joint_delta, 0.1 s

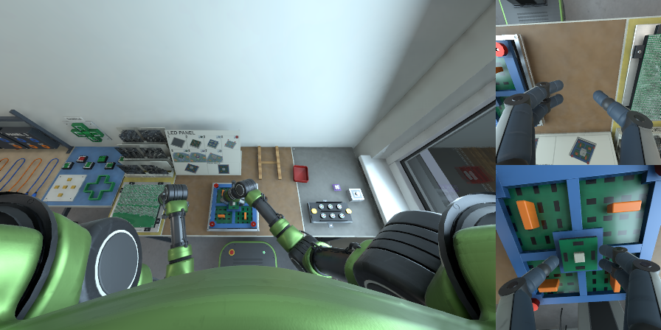R joints -38 -1 87 34 -63 118, 374 82 911, 1 0 -100, 1 -100 0, 59, tips 0 -38 145, 12 39 146, -12 38 146. L joints 14 -20 116 -37 -80 -111, 333 352 977, 0 0 -100, 14 99 0, 44, tips 0 31 145, 12 -30 147, -12 -30 146. Torso joints 827. Base. Head 0 60. Camera 98 1 1815, 50 0 -87, 0 -100 0

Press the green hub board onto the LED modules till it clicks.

R500501501499498502502t500499500i500500500m500500500 L500500500500500500501t500499500i500500500m500500500 B500500500 E500500
